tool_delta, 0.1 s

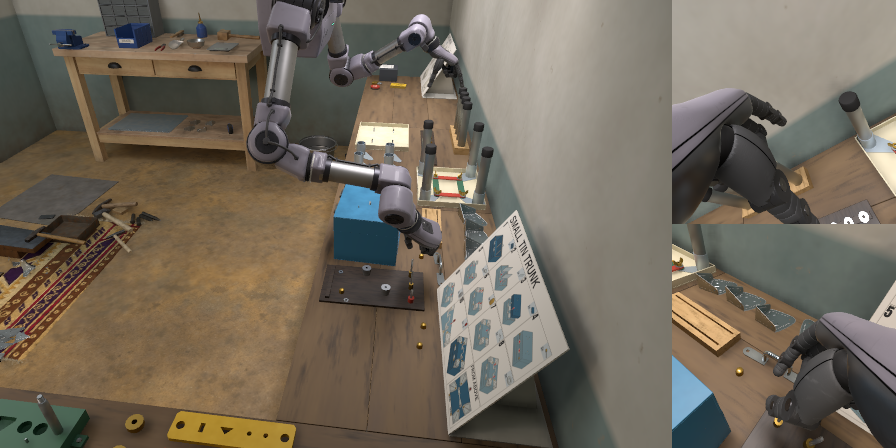R 219 719 995, -10 92 38, 99 7 10, 11, tips 15 28 124, 22 65 126, 5 44 74, -11 40 66, -27 38 60. L 408 501 1712, 5 100 0, -100 5 5, 72, tips 15 12 123, 26 -105 124, 5 -44 75, -11 -40 66, -27 -37 60. Base. Camera 1623, 0 55 84, 100 0 0

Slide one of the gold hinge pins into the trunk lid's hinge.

R491499493502499499499t500501500i500500500m500500501r500500500l500499500 L500500500500500500499t501500500i500501501m500500500r500500500l500500500 B500500500
